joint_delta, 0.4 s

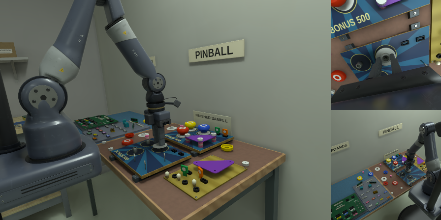R joints 10 38 113 0 30 -9, 394 -59 42, 0 0 -100, -1 -100 0, 25. Torso joints 495. Base. Camera 8 -665 312, 56 80 -21, 80 -59 -9

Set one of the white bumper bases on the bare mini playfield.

R499506500500494501475 B500500500
